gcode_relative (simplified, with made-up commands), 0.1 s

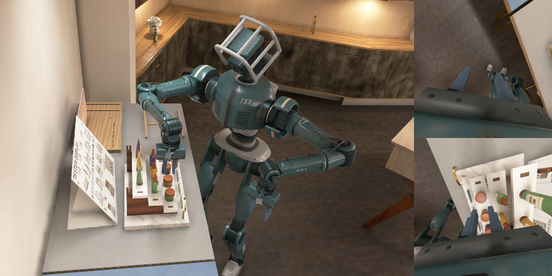R 498 -34 192, 1 0 -100, 71 -70 1, 24. L 419 342 149, 0 0 -100, 0 -100 0, 54. Base. Camera 1413 685 1188, -70 -43 -58, -58 81 10

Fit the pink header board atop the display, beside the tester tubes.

T1 G91 G1 X-3.3 Y-20.8 Z8.2
